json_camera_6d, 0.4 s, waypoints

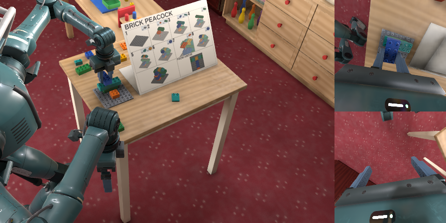R -163 164 1012, -6 68 73, -6 -74 67, 110. L -248 -135 1442, -12 61 78, 81 -40 43, 30. Base. Camera 1077, 6 -68 -74
{"right": {"position": [-0.163, 0.164, 1.012], "rotation": [-0.997, 0.005, -0.081, -0.058, -0.737, 0.673], "gripper": 0.110}, "left": {"position": [-0.248, -0.135, 1.442], "rotation": [-0.575, -0.685, 0.446, 0.809, -0.397, 0.433], "gripper": 0.030}, "base": [0.000, 0.000, 0.000]}

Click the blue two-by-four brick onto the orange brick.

{"right": {"position": [-0.163, 0.164, 1.012], "rotation": [-0.997, 0.004, -0.081, -0.058, -0.738, 0.673], "gripper": 0.110}, "left": {"position": [-0.211, -0.105, 1.444], "rotation": [-0.534, -0.701, 0.473, 0.839, -0.369, 0.400], "gripper": 0.000}, "base": [0.000, 0.000, 0.000]}
